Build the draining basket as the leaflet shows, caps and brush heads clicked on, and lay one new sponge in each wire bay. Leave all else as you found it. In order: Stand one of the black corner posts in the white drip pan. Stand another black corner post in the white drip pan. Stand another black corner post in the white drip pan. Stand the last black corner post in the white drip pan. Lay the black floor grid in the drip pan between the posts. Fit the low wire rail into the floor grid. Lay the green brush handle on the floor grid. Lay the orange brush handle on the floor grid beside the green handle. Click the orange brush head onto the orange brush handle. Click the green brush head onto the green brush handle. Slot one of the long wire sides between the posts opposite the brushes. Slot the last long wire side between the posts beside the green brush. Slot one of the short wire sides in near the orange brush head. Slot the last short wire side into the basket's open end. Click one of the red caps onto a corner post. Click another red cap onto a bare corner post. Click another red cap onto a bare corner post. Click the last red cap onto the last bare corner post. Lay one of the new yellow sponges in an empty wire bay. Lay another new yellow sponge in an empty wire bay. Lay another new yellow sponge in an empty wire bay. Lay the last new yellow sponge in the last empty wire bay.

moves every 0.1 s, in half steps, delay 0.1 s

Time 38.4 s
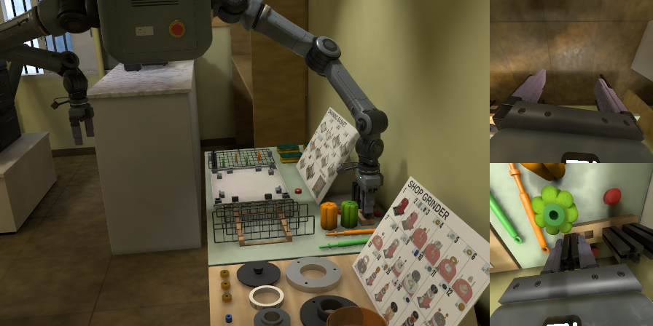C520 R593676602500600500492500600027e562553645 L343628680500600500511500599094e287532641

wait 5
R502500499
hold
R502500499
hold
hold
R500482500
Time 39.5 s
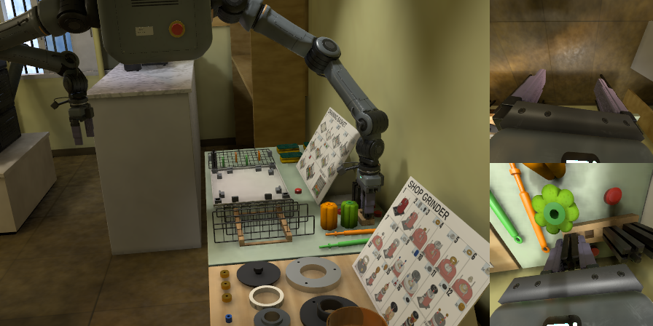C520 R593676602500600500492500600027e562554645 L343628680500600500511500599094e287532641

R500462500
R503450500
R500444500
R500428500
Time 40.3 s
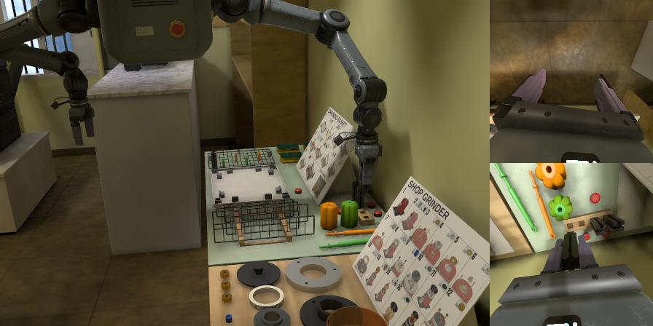C520 R590649604501600500497500600027e572533657 L344628680500600500511500599094e287532641

R412488557501528502500
R406500559500530503500
R409500559498530501500
R416500564500530500500
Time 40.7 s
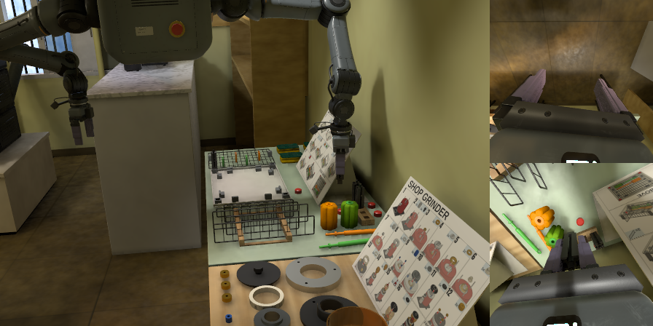C520 R570646617500600500519500598027e574519663 L343628680500600500511500599094e287532641

R422500572500530500500
R431500583501532502500
R444500593501532502500
R459500598498530501500
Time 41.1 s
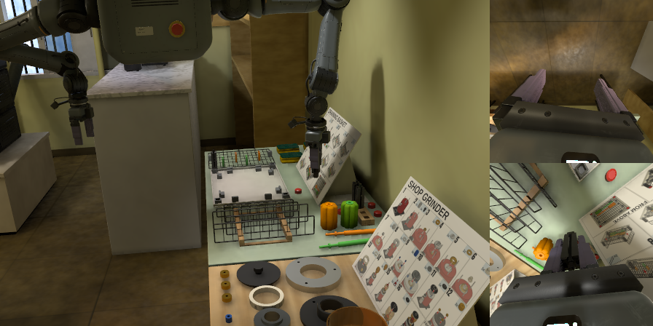C520 R554646634500600500542499591027e574511666 L343628680500600500511500599094e287532641

R467500602498530501500
R472500604500530500500
R472500604500530500500
R472500604500530500500
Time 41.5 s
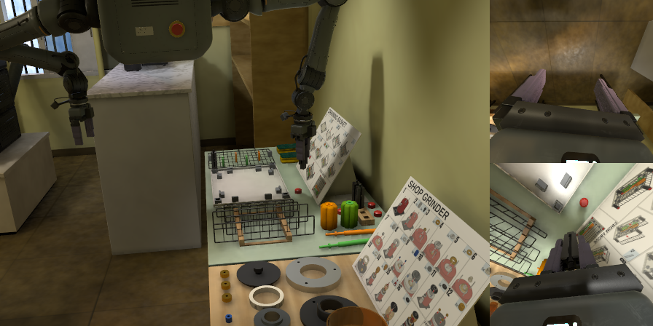C520 R546646657500600500562500579027e574505667 L343628680500600500511500599094e287532641

R472500604500530500500
R472500604500530500500
R472500604500530500500
R472502604500530500500
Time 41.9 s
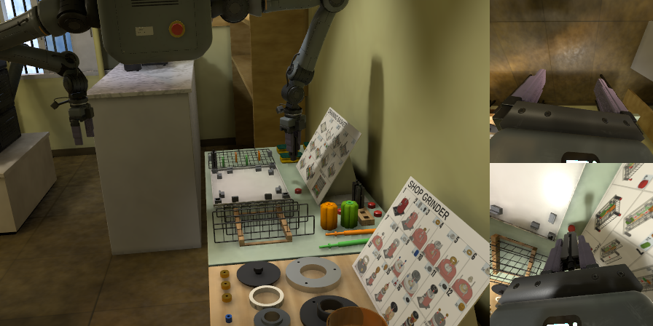C520 R540646681500600500578500562027e574507669 L343628680500600500511500599094e287532641

R472502604500530500500
R472500604500530500500
R472500604499530498500
R472500604499530498500
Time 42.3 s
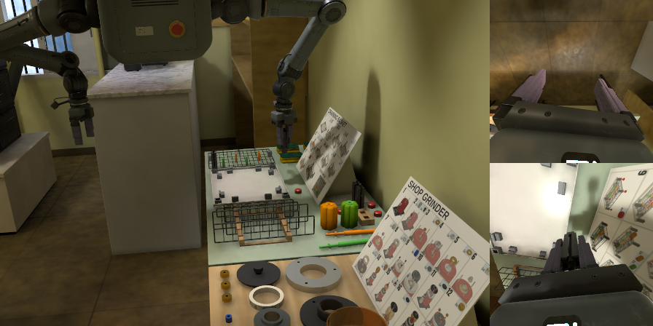C520 R534646704500600500590500543027e572517673 L343628680500600500511500599094e287532641

R470500605500530500500
R472500604500530500500
R473504600500530500500e466552554
R476530584502526499500
